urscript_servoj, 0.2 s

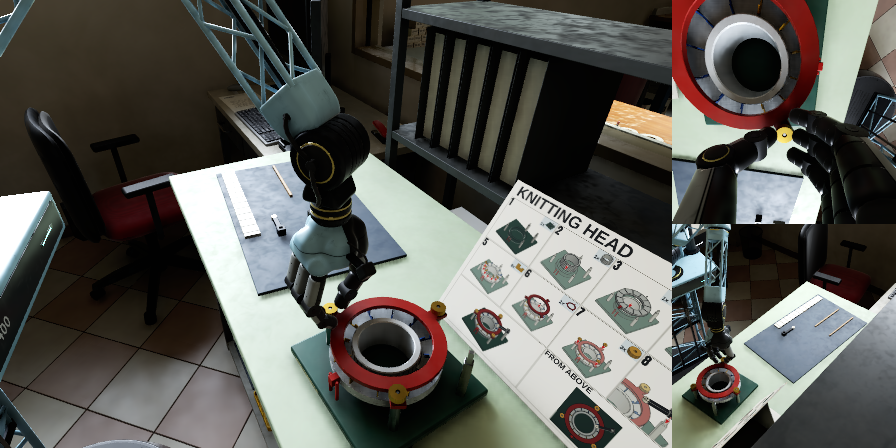R joints -35 40 -47 121 47 41 122, 609 -30 122, -1 0 -100, -97 -23 1, 19, tips 0 -21 175, 30 15 177, 0 21 179, -30 16 177. Torso joints 580. Base. Camera 476 -516 632, 23 79 -57, 96 -28 0
servoj([-0.6095, 0.7020, -0.8275, 2.1035, 0.8257, 0.7090, 2.1293])
rq_move(223)
set_thumb([0.000, -0.021, 0.175])
set_index([0.030, 0.015, 0.177])
set_middle([0.000, 0.021, 0.179])
set_ring([-0.030, 0.016, 0.177])
set_torso([0.580])
set_base([0.000, 0.000, 0.0000])

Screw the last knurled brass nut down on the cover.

servoj([-0.6670, 0.7482, -0.9117, 2.1045, 0.9096, 0.7562, 2.4703])
rq_move(248)
set_thumb([0.000, -0.019, 0.175])
set_index([0.030, 0.016, 0.177])
set_middle([0.000, 0.016, 0.177])
set_base([0.000, 0.000, 0.0002])
